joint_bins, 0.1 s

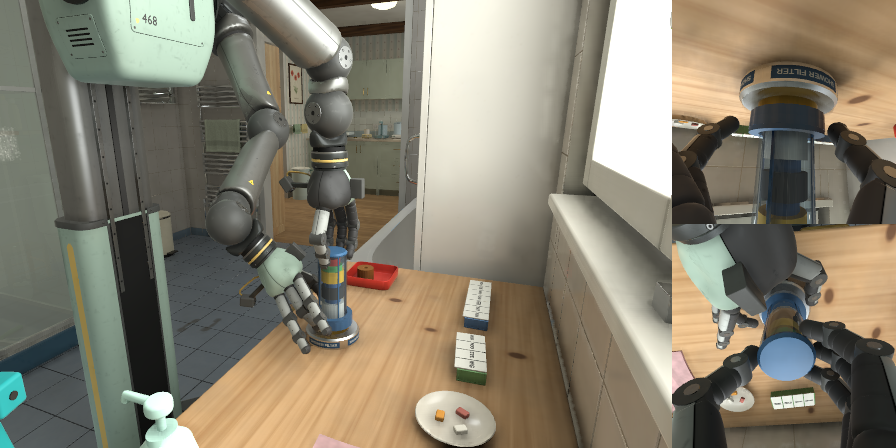R joints 89 17 -121 88 -58 -1 72, 517 -92 158, 1 1 -100, 0 100 1, 45, tips 0 -29 144, 23 22 145, 0 33 146, -23 23 145. L joints 33 -8 -99 57 35 -77 -11, 508 -97 48, 68 22 -70, -31 95 0, 83, tips 0 51 145, 23 -103 129, 0 -50 146, -23 -102 129. Torso joints 901. Base. Camera 773 -702 385, -36 90 -25, 93 38 0

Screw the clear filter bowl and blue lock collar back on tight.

128 128 128 128 128 128 128 60 128 128 128 128 128 128 128 128 128 128 128 128 128 128 128 128 128 128 128 168 128 128 128 128 128 128 128 128 128 128 128 128 128 128 128 128
